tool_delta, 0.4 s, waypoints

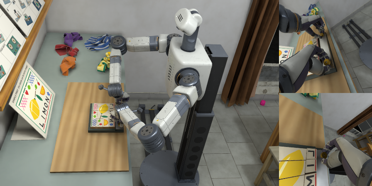R -40 1175 1402, 0 100 0, 39 0 92, 18, tips 15 31 124, 23 64 125, 6 63 124, -10 40 63, -22 40 57. L -26 1177 1232, 0 100 0, 24 0 -97, 17, tips 16 -31 123, 24 -63 125, 6 -62 124, -10 -40 64, -21 -39 57. Base. Camera 2029, 4 61 79, 100 -7 0

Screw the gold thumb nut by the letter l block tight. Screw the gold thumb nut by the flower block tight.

R500501500500500580484t504529488i498486495m499488494r500500495l501500497 L500499500500500579484t502470487i497517494m500517492r500500495l501499497 B500500500
